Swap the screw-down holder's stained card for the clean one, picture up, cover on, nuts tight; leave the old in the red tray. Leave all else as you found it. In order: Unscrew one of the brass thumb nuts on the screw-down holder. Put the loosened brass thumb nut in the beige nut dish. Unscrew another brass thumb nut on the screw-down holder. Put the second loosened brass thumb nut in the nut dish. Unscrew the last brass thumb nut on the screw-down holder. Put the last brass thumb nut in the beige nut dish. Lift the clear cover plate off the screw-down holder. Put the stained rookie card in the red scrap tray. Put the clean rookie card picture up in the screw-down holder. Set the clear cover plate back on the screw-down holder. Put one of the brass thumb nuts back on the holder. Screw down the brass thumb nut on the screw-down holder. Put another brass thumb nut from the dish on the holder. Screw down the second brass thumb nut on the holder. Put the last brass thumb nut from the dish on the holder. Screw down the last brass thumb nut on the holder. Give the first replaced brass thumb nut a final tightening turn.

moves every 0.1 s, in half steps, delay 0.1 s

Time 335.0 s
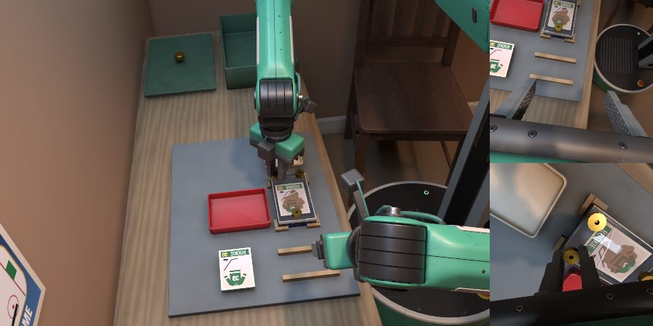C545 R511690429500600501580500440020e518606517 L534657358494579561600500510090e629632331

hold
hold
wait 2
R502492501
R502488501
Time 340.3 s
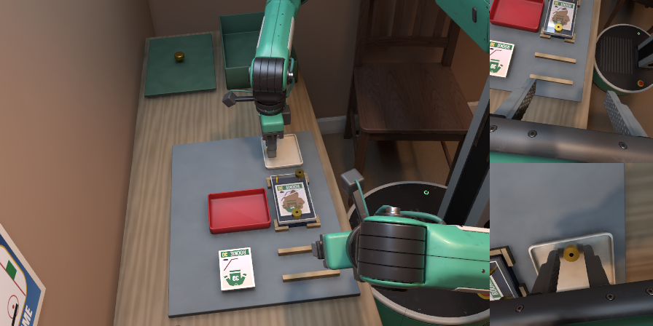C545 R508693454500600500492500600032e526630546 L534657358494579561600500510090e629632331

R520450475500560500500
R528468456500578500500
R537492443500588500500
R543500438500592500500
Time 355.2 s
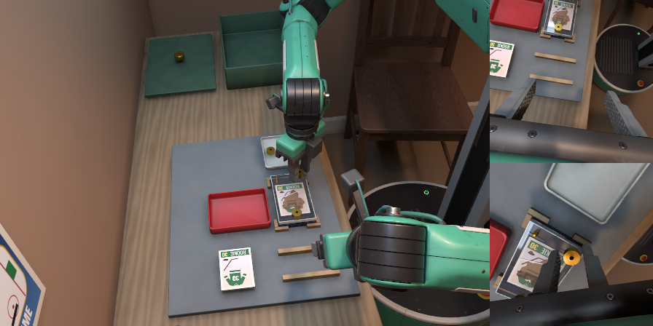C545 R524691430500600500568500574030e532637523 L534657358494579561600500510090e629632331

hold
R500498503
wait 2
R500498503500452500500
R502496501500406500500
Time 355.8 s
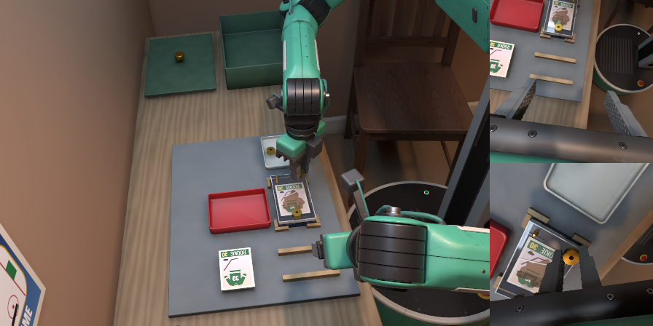C545 R524691430500600500568500574020e532637523 L534657358494579561600500510090e629632331

R502496501500394500500
R502496501500392500500
R502496501500390500500
R502496501500390500500
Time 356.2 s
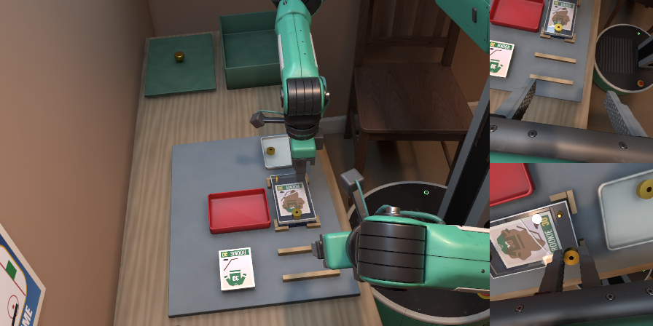C545 R524691430500600500487500599020e527630523 L534657358494579561600500510090e629632331

R502496501500390500500
R502496501500390500500
R502496501500392500500
R502496501500390500500
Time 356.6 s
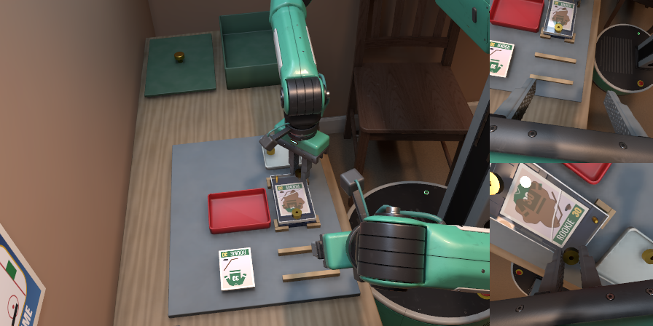C545 R524691430500600500418500558020e523622522 L534657358494579561600500510090e629632331

R502498501500390500500
R502498501500390500500
R502496501500390500500
R503496500500390500500
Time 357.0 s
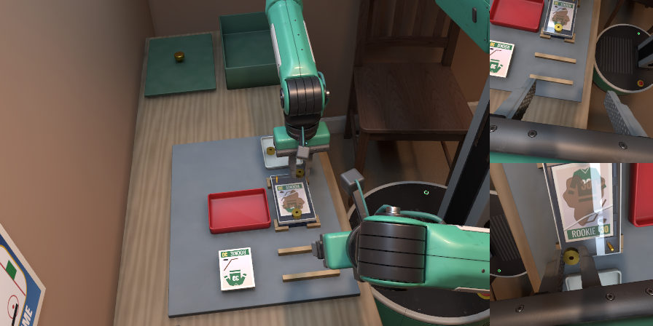C545 R524691430500600500402500478020e521616521 L534657358494579561600500510090e629632331

R503496500500390500500
R503496500500390500500
R503496500500390500500
R503496500500390500500
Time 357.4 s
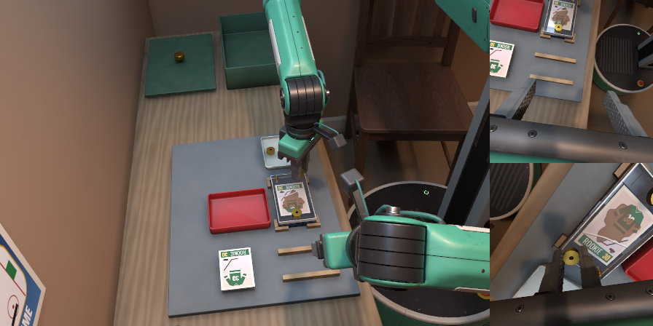C545 R524691430500600501452501413020e519610520 L534657358494579561600500510090e629632331

R503496500500390500500
R501498498500390500500
R501498498500390500500
R503498500500388500500
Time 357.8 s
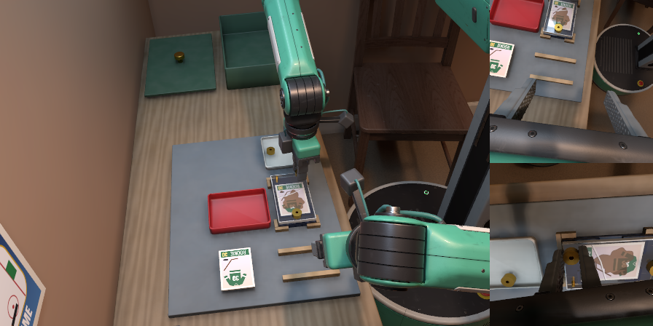C545 R524690430500600501532501405020e518605518 L534657358494579561600500510090e629632331

R503498500500390500500
R503498500500400500510
R501496498499436502500
hold
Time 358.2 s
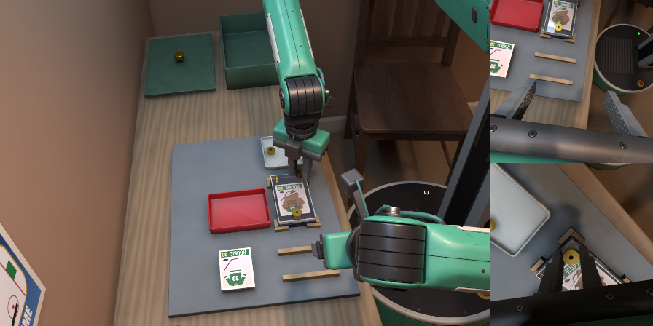C545 R524690430500600500589500454030e517601517 L534657358494579561600500510090e629632331

hold
R502500504500508500500
R502500504500546500500
R500498503500588500500
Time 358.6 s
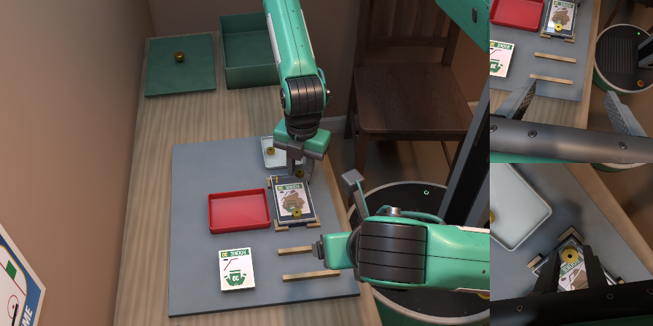C545 R524690430500600500588500452030e517601517 L534657358494579561600500510090e629632331

R500498503500608500500e505524506
R500498503498610499500
R502498504498610499500
R502498504499608502500
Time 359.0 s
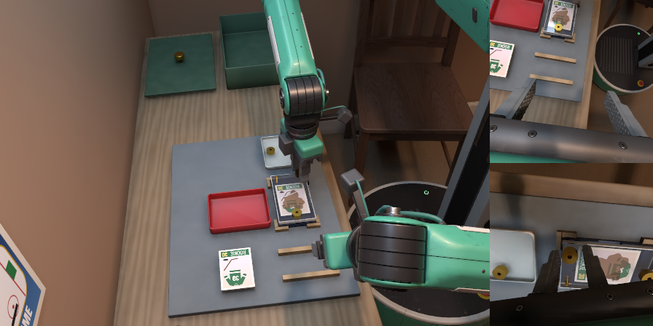C545 R524690430501600500526500404030e518605518 L534657358494579561600500510090e629632331

R502498501499610502500
R502498501500610500500
R500498503500608500500
R500498503500608500500
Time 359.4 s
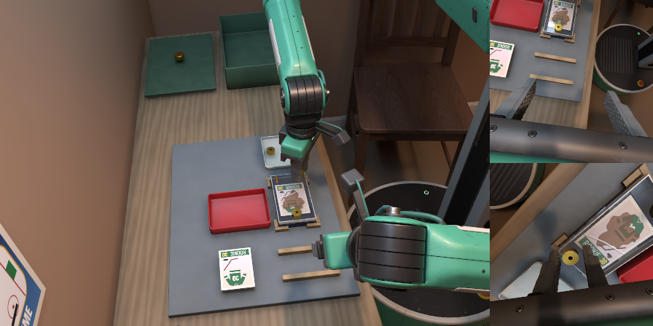C545 R524690430500600500455500411030e519609520 L534657358494579561600500510090e629632331

R503500502497610500500
R503498502499612502500
R500498503500610500500
R500498503500608500500
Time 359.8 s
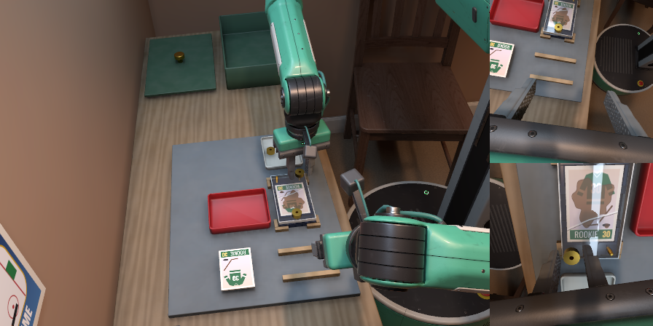C545 R524690430500600500401500484030e520614521 L534657358494579561600500510090e629632331

R502500501499610502500
R503500502499610502500e515536503
R502498504499610502500
R500498503500610500500
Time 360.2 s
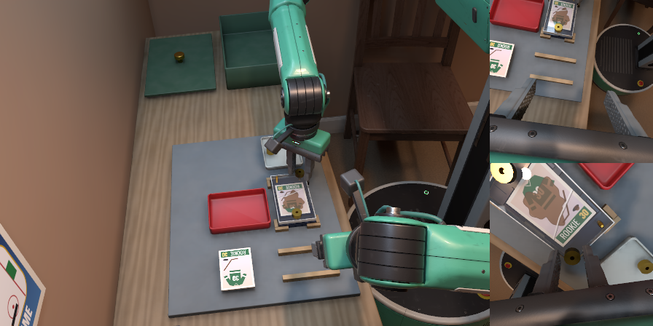C545 R524690430500600500421500562030e523621522 L534657358494579561600500510090e629632331

R500498503498610499500
R503500502499610502500
R500498503499610502500
R502498501500600500500
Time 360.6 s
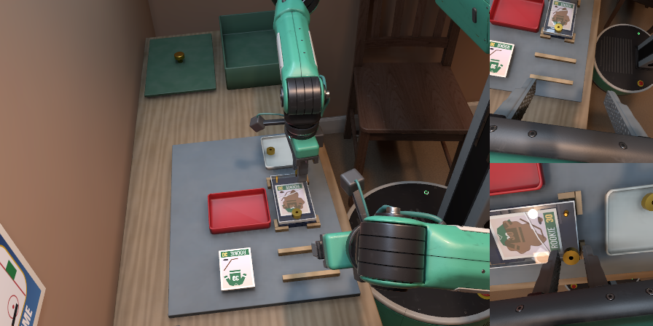C545 R524690430500600500484500599030e526628523 L534657358494579561600500510090e629632331

R500500503500564500500
R502498501
hold
R502498501500500500470
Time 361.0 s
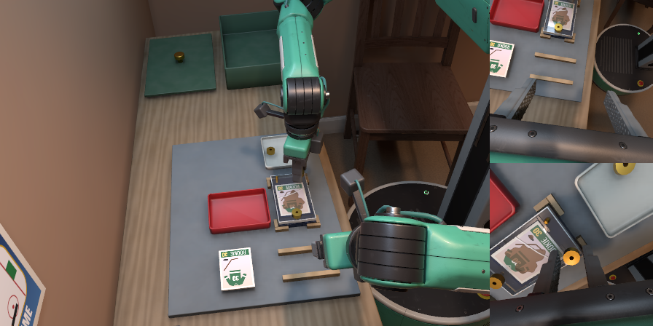C545 R524690430500600500532500595030e529632523 L534657358494579561600500510090e629632331

hold
hold
hold
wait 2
R502498501500452500500
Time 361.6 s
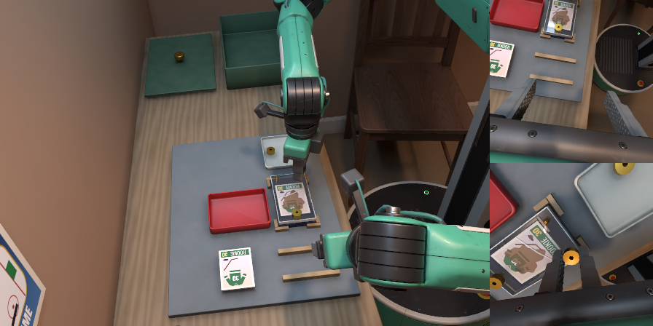C545 R524690430500600500532500595020e529632523 L534657358494579561600500510090e629632331

R502498501500406500500
R502498501500392500500
R502498501500392500500
R502498501500390500500
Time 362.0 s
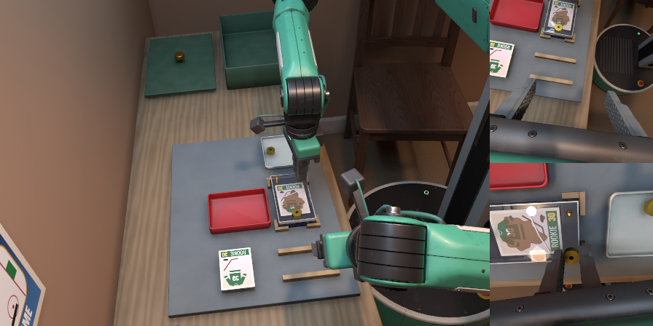C545 R524690430500600500467500595020e526627523 L534657358494579561600500510090e629632331

R502498501500390500500
R502498501500390500500
R502496501500392500500
R502496501500390500500
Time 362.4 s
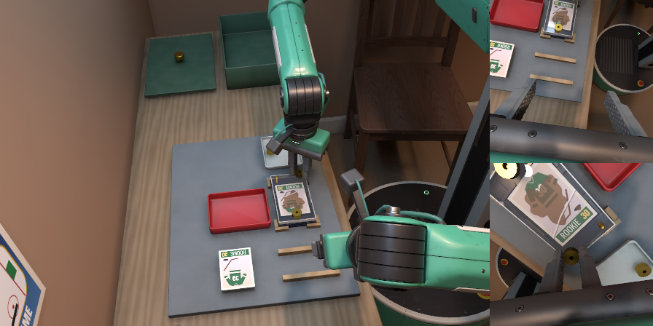C545 R524690430500600500408500539020e522620522 L534657358494579561600500510090e629632331

R502496501500388500500
R502496501500390500500
R502496501500390500500
R502496501500390500500
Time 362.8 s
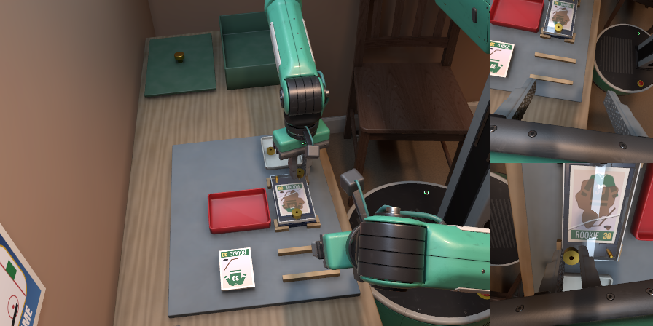C545 R524690430500600500409500458020e520614521 L534657358494579561600500510090e629632331

R503496500500390500500
R503496500500390500500
R503498500499390502500
R501498498499392502500
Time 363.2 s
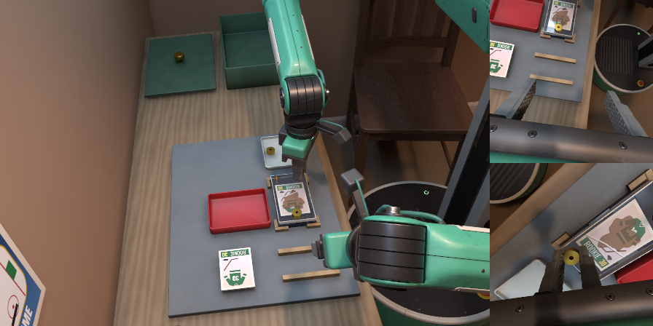C545 R524690430500600500471500404020e518608519 L534657358494579561600500510090e629632331

R501496498500392500500
R501496498500390500500
R501498498500388500500
R503498500500390500500
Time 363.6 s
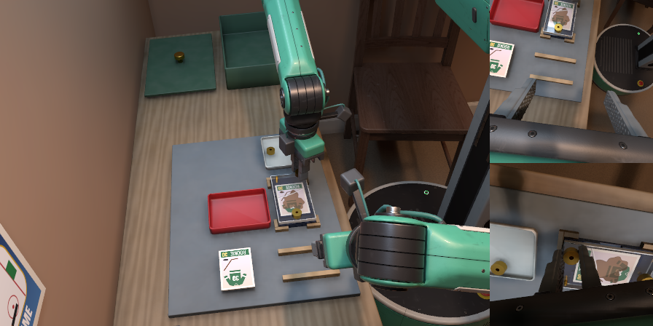C545 R524690430500600500551500414020e517604518 L534657358494579561600500510090e629632331

R503496500500398500500
R503496500500438500500
hold
hold
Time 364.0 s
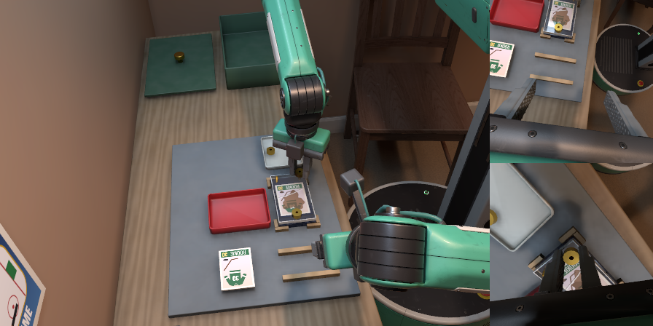C545 R524690430500600501591500458020e517601516 L534657358494579561600500510090e629632331

R503498500497500500500
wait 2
R502498501
R500496503500502500500
R500492503
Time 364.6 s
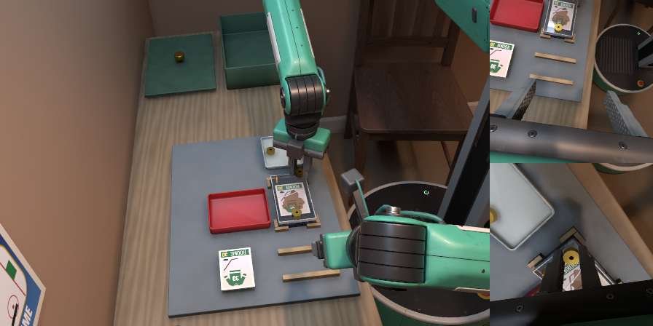C545 R524690430500600500591500458020e517601517 L534657358494579561600500510090e629632331

R500488503
hold
hold
hold
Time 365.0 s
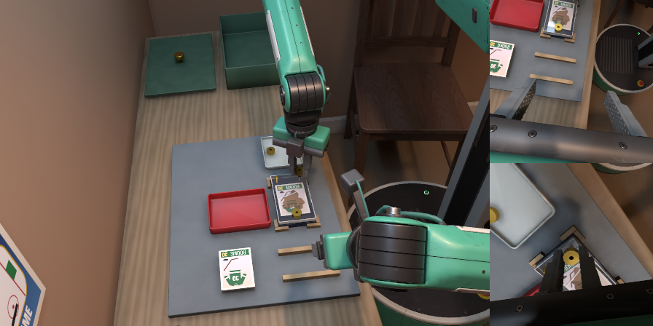C545 R523689430500600500591500458020e516600517 L534657358494579561600500510090e629632331

hold
R502496501500506500500
R502490501500526500500
R502482501500548500500
R501478506497574500500
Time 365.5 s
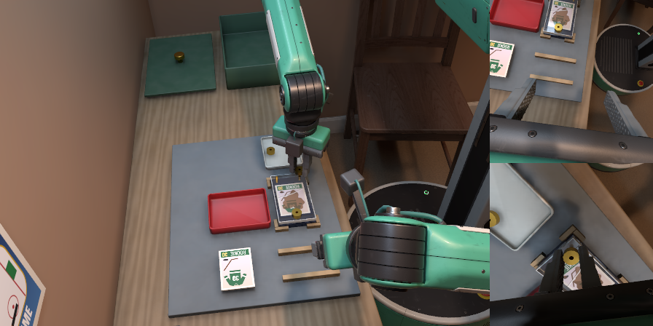C545 R523688430500600501586500450020e516600517 L534657358494579561600500510090e629632331

R499478512497592500500
R496486519500598500500
R493494524500602500500e500520524
R491498528498602499500
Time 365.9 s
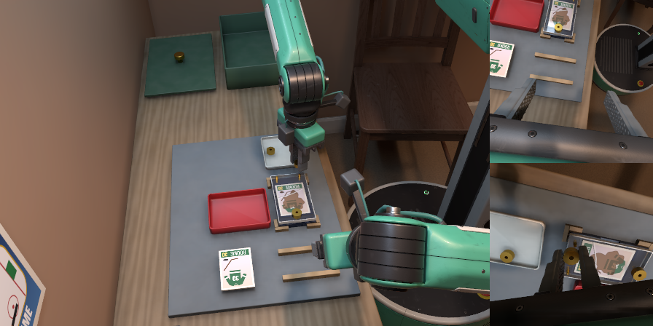C545 R523684432500600500539500408020e516600521 L534657358494579561600500510090e629632331

R492498529498600499500
R492498529500600500500
R492498529500600500500
R494500530500602500500
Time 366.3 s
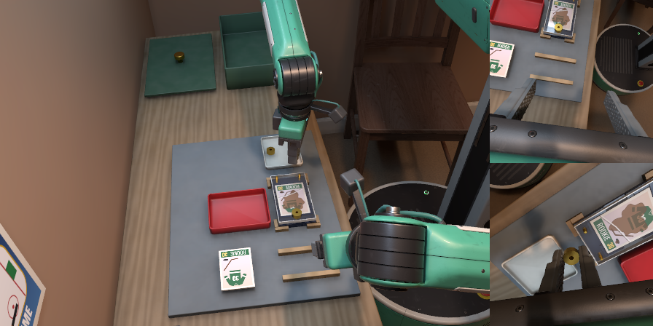C545 R521684438500600500464500407020e516604528 L534657358494579561600500510090e629632331

R492500529499602502500
R491498528499600502500
R492500529500600500500
R492500529500600500500
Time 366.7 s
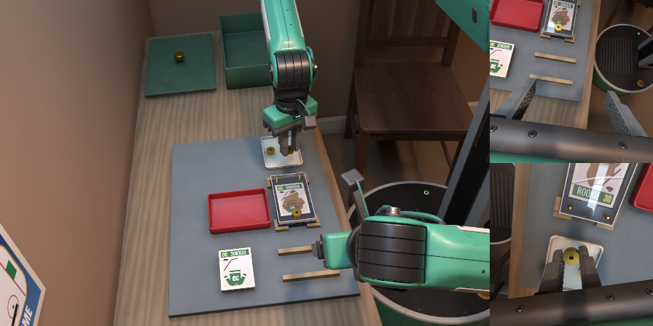C545 R519684444500600500409500458020e516608535 L534657358494579561600500510090e629632331

R492498529500600500500
R491498530499602502500
R494500530499600502500
R493502527500600500500
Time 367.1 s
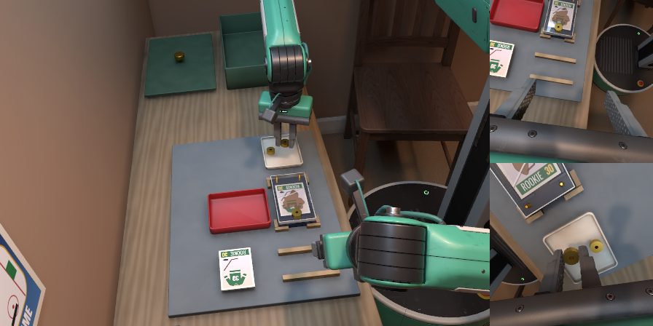C545 R517684449500600500403500524020e517612542 L534657358494579561600500510090e629632331

R493504524498602499500
R495514521500598500500
R498522513499588502500
R500522507499568502500
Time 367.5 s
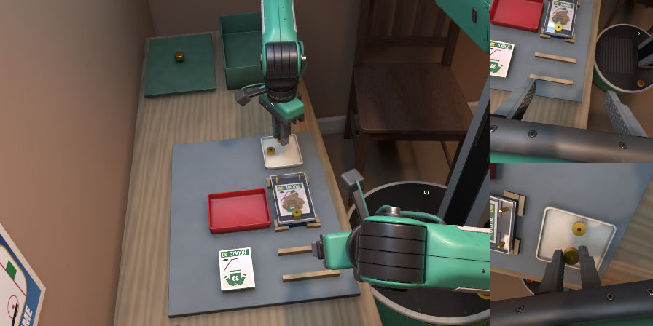C545 R515686454500600500455500589020e520619547 L534657358494579561600500510090e629632331

R502516504500546500500
R502508501500524500500
hold
hold
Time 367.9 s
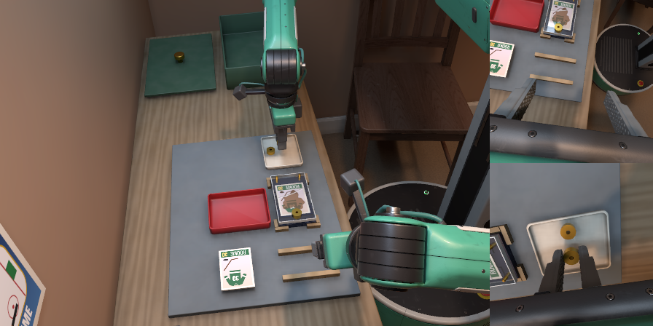C545 R515690455500600500491500600020e523624548 L534657358494579561600500510090e629632331

hold
R500508503
R502518504500498500500
R502522504
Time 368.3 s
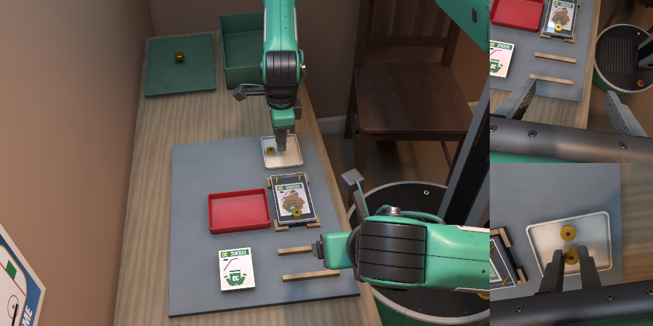C545 R514692455500600500491500600020e523624548 L534657358494579561600500510090e629632331

R500518503
R502512501
R502506501
R503504502
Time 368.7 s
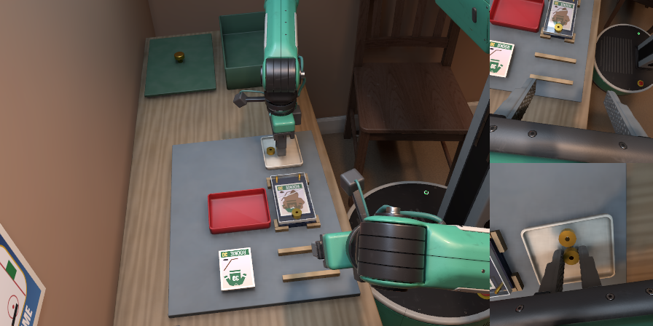C545 R514695455500600500490500600020e524626547 L534657358494579561600500510090e629632331

R503502502500500500512
hold
hold
R500498503
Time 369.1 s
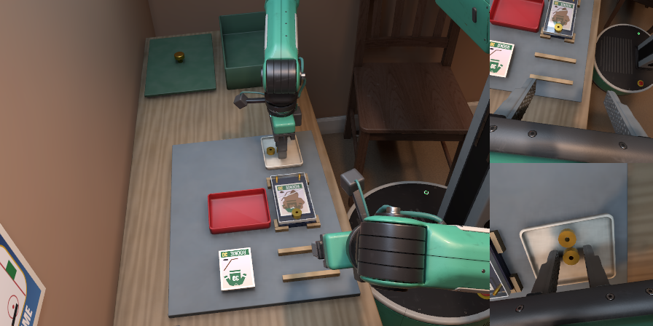C545 R515696455500600500490500600032e524626547 L534657358494579561600500510090e629632331

hold
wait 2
R502472501500504500500
R502448497500514500504
R504444473499538502500
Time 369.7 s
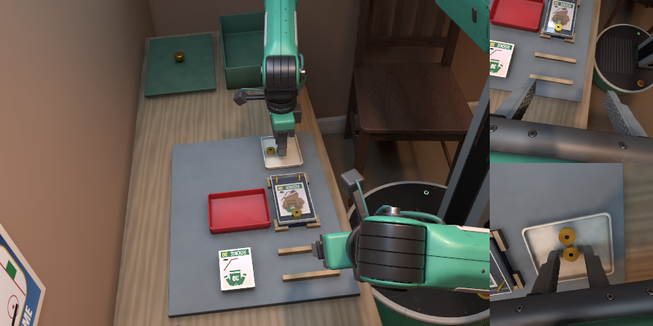C545 R514692455500600500493500600032e524625547 L534657358494579561600500510090e629632331

R507454444499560502500
R510474419500570500500
R511492403500572500500 L502498501
R514500400500572500500
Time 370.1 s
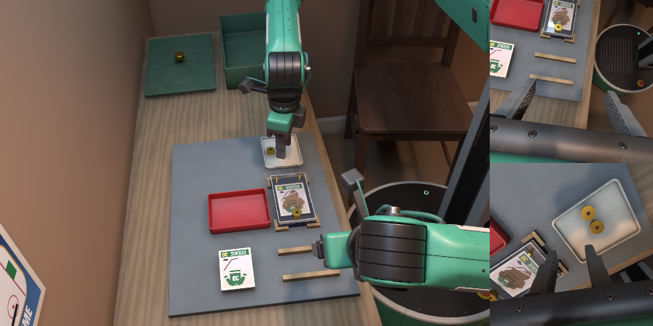C545 R516685441500600500537500593036e523626537 L534657358494579561600500510090e629632331

R512500399500572500500
R511498400499572502500
R511498403499570502500
R512500409497564500500
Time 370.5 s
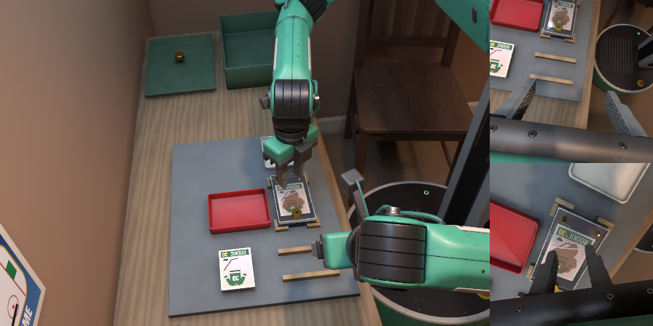C545 R518685418500600501580499560036e529629513 L534657358494579561600500510090e629632331

R510500419499556502500
R507502444499542502500
R505502465499526502500
R502502487499512502500
